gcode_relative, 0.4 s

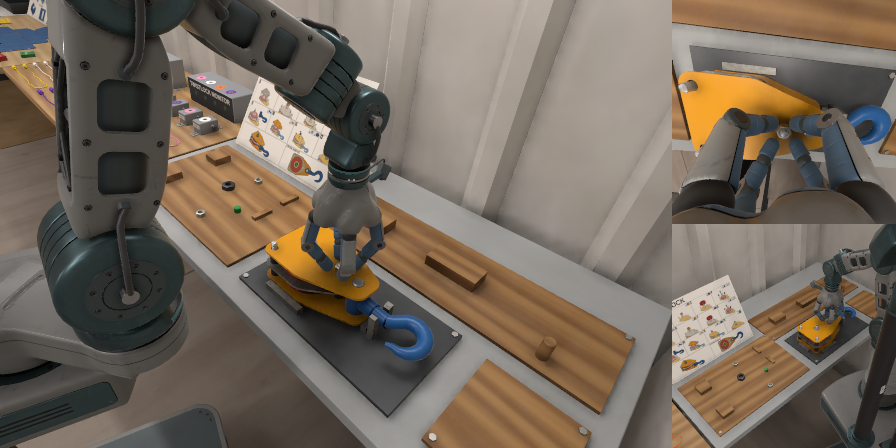R 495 -39 95, 0 0 -100, -35 -94 0, 27, tips 0 -23 157, 23 0 157, 0 23 157, -23 0 157. Base. Camera 252 -461 540, 38 70 -60, 90 -44 5

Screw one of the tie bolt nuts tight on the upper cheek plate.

G91 G1 X0.2 Y0.2 Z-0.5 A-0.2 B0.0 C49.4 S28.8
